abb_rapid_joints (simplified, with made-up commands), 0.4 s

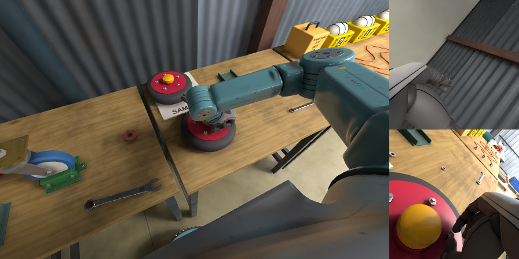R joints 81 42 -99 115 59 -113 161, 411 -270 55, 0 0 -100, 7 -100 0, 3, tips 18 34 107, 18 61 107, 6 43 73. L joints 32 99 21 133 34 -80 145, 435 438 630, 100 -9 2, -8 -96 -26, 96, tips 15 12 123, 21 -106 124, 4 -106 125. Torso joints 309. Base. Head -25 54. Camera 134 -31 535, 53 -25 -81, -42 -91 0
T_ROB_R: MoveAbsJ [81.3,42.3,-98.6,115.4,59.0,-113.2,160.5], v10, fine, tool0;
T_ROB_R: g_MoveTo 3.2;
T_ROB_R: Set_thumb [17.5,33.6,106.9];
T_ROB_R: Set_index [18.0,61.2,107.3];
T_ROB_R: Set_middle [6.4,42.5,73.1];
T_ROB_L: MoveAbsJ [32.1,98.8,20.6,133.0,34.1,-79.7,144.8], v10, fine, tool0;
T_ROB_L: g_MoveTo 96.0;
T_ROB_L: Set_thumb [15.1,11.9,123.1];
T_ROB_L: Set_index [21.2,-105.6,124.3];
T_ROB_L: Set_middle [4.1,-106.2,125.3];
Set_torso [308.7];
Set_base [0.0,0.0,0.0];
Set_head [-25.1,53.9];

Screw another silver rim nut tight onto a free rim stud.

T_ROB_R: MoveAbsJ [87.9,54.0,-111.4,130.5,35.6,-93.6,126.0], v200, fine, tool0;
T_ROB_R: g_MoveTo 6.5;
T_ROB_R: Set_thumb [17.5,31.7,106.2];
T_ROB_R: Set_index [17.5,62.6,107.5];
T_ROB_R: Set_middle [6.4,43.6,74.0];
T_ROB_L: MoveAbsJ [32.1,98.9,20.7,132.9,34.1,-79.7,144.8], v10, fine, tool0;
